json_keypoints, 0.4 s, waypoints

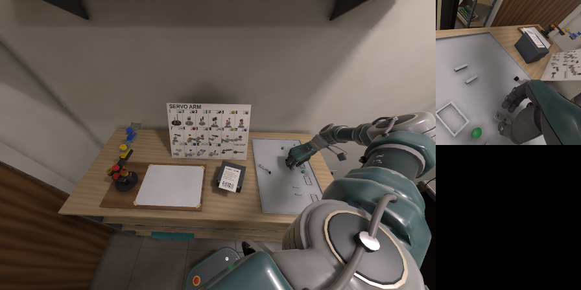R 278 -584 36, 0 -1 -100, 27 96 -1, 23, tips 15 28 124, 23 66 125, 6 66 125, -10 40 66, -22 39 60. Base. Head -29 50. Camera 119 -44 685, 56 -31 -77, -49 -87 0
{"arm": {"points": [278.1, -583.0, 155.9, 271.8, -604.5, 36.0, 283.5, -562.8, 35.7], "thumb": [14.7, 27.6, 124.4], "index": [23.4, 66.0, 125.4], "middle": [6.3, 65.8, 125.0], "ring": [-10.0, 40.1, 66.1], "little": [-21.5, 39.3, 59.7]}, "base": [0.0, 0.0, 0.000], "head": [-0.507, 0.871]}

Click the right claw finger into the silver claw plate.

{"arm": {"points": [276.7, -582.8, 138.8, 270.5, -603.3, 18.7, 282.3, -561.6, 18.8], "thumb": [14.8, 27.4, 124.4], "index": [23.4, 66.2, 125.5], "middle": [6.3, 66.0, 125.1], "ring": [-10.1, 40.1, 66.1], "little": [-21.2, 39.5, 59.6]}, "base": [0.0, -0.1, 0.000], "head": [-0.506, 0.872]}
